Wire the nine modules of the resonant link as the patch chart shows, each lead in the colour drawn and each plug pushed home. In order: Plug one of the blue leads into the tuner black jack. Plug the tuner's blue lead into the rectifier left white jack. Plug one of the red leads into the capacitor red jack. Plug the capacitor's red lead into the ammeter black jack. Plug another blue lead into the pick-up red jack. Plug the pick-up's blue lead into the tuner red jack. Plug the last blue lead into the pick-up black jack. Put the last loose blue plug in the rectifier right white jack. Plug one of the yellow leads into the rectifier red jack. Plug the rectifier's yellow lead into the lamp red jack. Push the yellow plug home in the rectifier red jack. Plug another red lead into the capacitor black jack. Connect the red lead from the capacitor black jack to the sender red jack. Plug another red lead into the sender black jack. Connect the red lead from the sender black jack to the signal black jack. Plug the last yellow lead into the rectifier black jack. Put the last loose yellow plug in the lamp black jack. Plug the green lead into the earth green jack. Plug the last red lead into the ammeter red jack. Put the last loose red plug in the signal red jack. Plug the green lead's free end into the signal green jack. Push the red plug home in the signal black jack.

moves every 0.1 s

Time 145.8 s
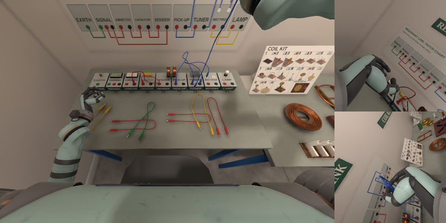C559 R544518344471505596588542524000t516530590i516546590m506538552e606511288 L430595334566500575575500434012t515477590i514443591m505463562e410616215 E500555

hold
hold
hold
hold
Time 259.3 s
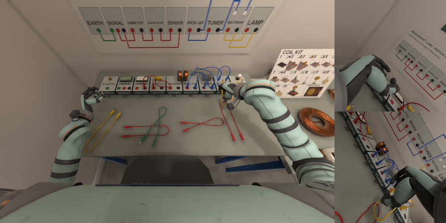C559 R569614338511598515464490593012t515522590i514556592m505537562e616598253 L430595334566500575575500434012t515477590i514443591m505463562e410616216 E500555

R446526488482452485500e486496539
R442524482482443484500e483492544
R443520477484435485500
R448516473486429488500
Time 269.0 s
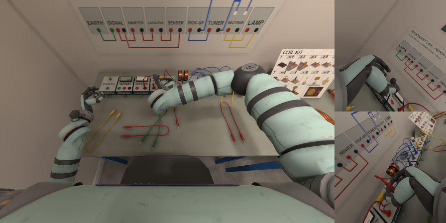C559 R498604358455526585588527538000t515530589i516547590m506538553e562561311 L430595334566500575575500434012t515477590i514443591m505463562e410616215 E500555

R494515495512486495500
R495515495512487495500
R495516497511487495500
R495518499510488496500
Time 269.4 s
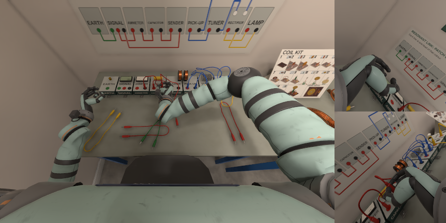C559 R494611357440516578580512559000t515530589i516547590m506538553e560563311 L430595334566500575575500434012t515477590i514443591m505463562e410616215 E500555

R498522504508490497500
R500525508507492497500
R501522512505495498500
R501517515503496499500
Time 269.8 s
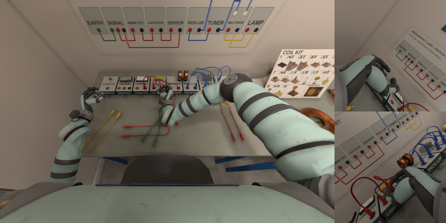C559 R493621360431510572573501569000t515530589i516547590m506538553e556568309 L430595334566500575575500434012t515477590i514443591m505463562e410616215 E500555

R501510517501498499500
R501503519
R501500519e499504499
R501499518500500500500e503507498
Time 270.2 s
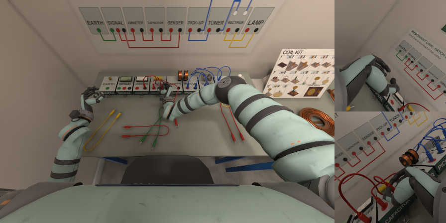C559 R493625369430510571571500570000t515530589i516547590m506538553e554570309 L430595334566500575575500434012t515477590i514443591m505463562e411616215 E500555

R502498513t503520488i504481487e503506498
R502497508e502503499
Re501502499
R501499500
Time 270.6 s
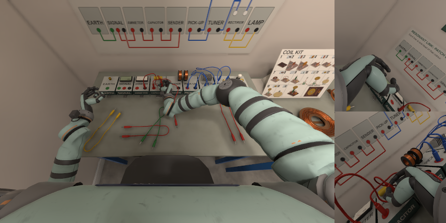C559 R493624373430510571571500570000t514530589i516547591m506538553e555572308 L430595334566500575575500434012t515477590i514443591m505463562e410616215 E500555

Ri505480485
hold
hold
hold
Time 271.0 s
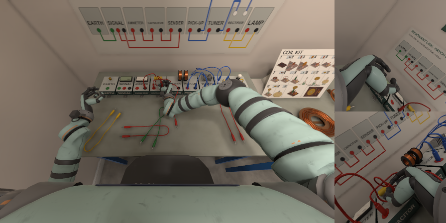C559 R493625373430510571571500570000t514530589i516547591m506538553e554572308 L430595334566500575575500434012t515477590i514443591m505463562e410616215 E500555

R501497499
hold
hold
hold
R501500501
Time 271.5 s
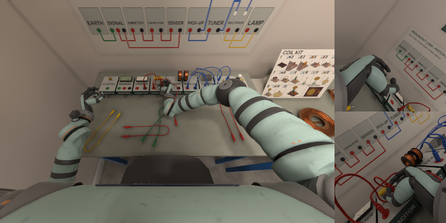C559 R493624373430510571571500570000t514530589i516547591m506538553e555572308 L430595334566500575575500434012t515477590i514443591m505463562e410616215 E500555

R501502503
R501502507
R501500510
R501498504
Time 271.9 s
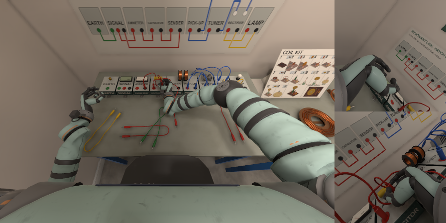C559 R493626377430510571571500570000t514530589i516547591m506538553e553573308 L430595334566500575575500434012t515477590i514443591m505463562e410616215 E500555

R501497495
R502497490
R502497490
R501497494
